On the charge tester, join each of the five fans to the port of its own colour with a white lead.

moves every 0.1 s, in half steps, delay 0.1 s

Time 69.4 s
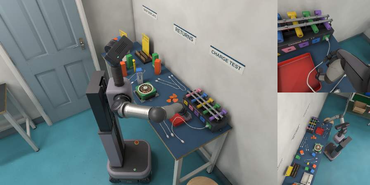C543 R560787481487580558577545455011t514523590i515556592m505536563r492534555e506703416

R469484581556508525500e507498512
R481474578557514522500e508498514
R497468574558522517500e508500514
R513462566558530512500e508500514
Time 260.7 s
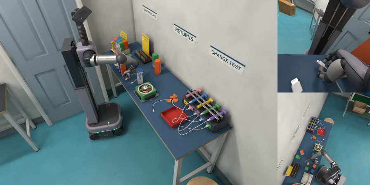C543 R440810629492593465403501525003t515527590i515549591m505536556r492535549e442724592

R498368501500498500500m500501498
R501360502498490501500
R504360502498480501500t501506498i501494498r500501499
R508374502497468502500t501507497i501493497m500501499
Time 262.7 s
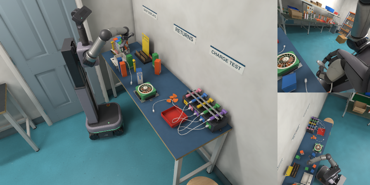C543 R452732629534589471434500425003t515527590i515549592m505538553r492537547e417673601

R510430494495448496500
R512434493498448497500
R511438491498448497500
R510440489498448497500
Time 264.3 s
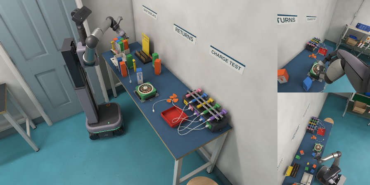C543 R459694623549584522542500409003t515527590i516549592m505538553r492537547e398668569

R509446472502448499500e514556429
R510448466500448500500e515558435
R508448463500448500500e508554442
R508448463499448498500
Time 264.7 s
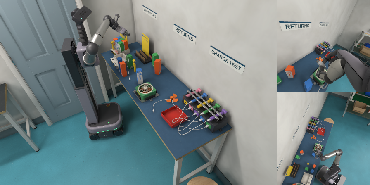C543 R461686619541584536566500425003t515527590i516549592m505538553r492537547e399676558

R508450463499448498500
R508448463499448498500
R508450463500448500500
R508450463500448500500
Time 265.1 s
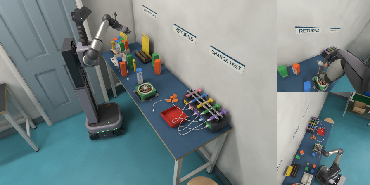C543 R462678613530584546584500446003t515527590i516549592m505538553r492537547e399683550

R510454462500448500500
R508460458500448500500
R509466455499448498500
R509476453499448498500
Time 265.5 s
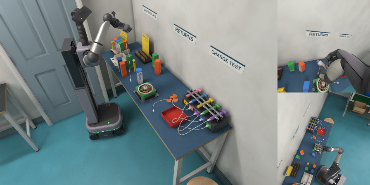C543 R463671607515584552596500472003t515527590i516549592m505538553r492537547e399687548

R512484449499448498500
R514492448500446500500
R513496446500446500500
R513496446500448500500
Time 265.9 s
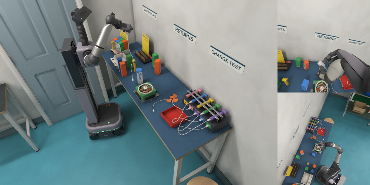C543 R464668598500584554600500501003t515527590i516549592m505538553r492537547e401690546

R513496446500448500500i501495497
R510496450500450500500t501506497i501494496
R510498454499454498500t501508497i501493496
R507500468499466498500t501509496i501492495
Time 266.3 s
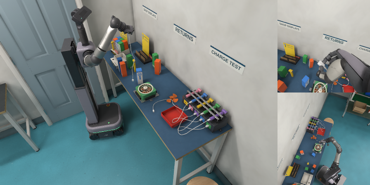C543 R466668589484584552596500529003t515527590i515549591m505538553r492537547e405690548

Rt502510496i502491495
Rt502509496i502492495
Rt501505498i501495497
hold
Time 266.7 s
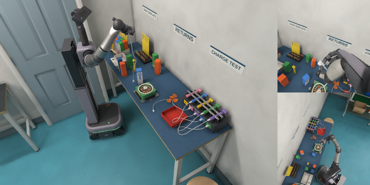C543 R466668586479584550592499539003t515528590i516549591m505538553r492537547e407689550

R498498504
hold
Ri501495498
hold
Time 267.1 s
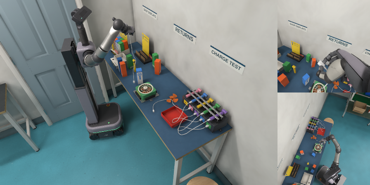C543 R466668586479584550592500539003t515528590i515549591m505538553r492537547e407689551

hold
R499498503
hold
hold
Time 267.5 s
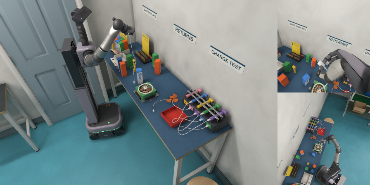C543 R466668586479584550592499539003t515528590i515549592m505538553r492537547e407689551

B501496500
R498498504 B504491500
B507483500
B510476499
